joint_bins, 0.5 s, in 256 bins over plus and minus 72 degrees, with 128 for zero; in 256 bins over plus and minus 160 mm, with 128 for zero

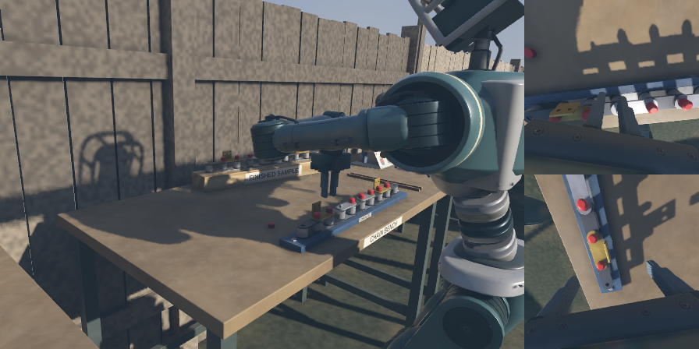R joints 82 76 -81 121 -90 93 -46, 368 -332 142, -1 0 -100, 100 1 -1, 110. L joints 78 14 -86 103 -101 93 69, 377 -18 92, 0 -1 -100, -34 -94 1, 21. Torso joints 420. Base. Camera -188 912 417, 65 -72 -25, -74 -67 3

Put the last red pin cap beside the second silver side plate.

128 128 128 128 128 128 128 255 127 160 127 125 128 120 61 93 128 128 128 128
